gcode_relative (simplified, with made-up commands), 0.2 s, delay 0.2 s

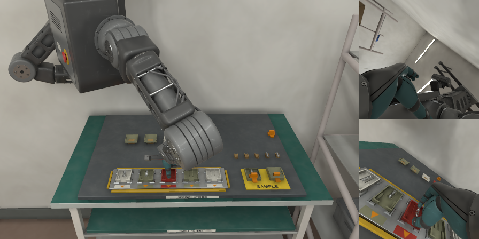R 176 -198 66, 1 3 -100, 49 87 3, 16, tips 15 25 125, 15 69 125, 6 43 72, -10 40 64. L 146 147 518, -40 -20 90, -79 57 -22, 96, tips 15 12 123, 21 -106 124, 4 -106 125, -13 -107 122. Base. Camera -232 -989 873, 42 73 -54, 87 -50 0

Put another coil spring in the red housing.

T1 G91 G1 X0.1 Y-0.2 Z-5.6 A-0.7 B-0.2 C0.0 S1.4
